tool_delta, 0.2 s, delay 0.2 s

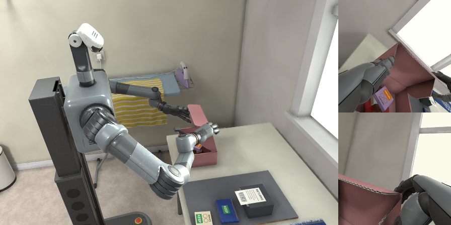R 154 813 1082, 26 70 66, 80 -54 26, 55, tips 16 13 124, 27 84 125, 6 85 125, -16 82 121. L 10 841 1259, 23 18 -96, -93 -23 -27, 28, tips 59 -103 74, 33 -143 96, 6 -152 102, -22 -142 100. Base. Camera 1034, -3 53 85, 100 5 0

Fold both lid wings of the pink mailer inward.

R501470502492502497472t501516498i499488499m500491499r501491500 L502517499495499470499t500500500i500500501m500500499r500498496 B500500500
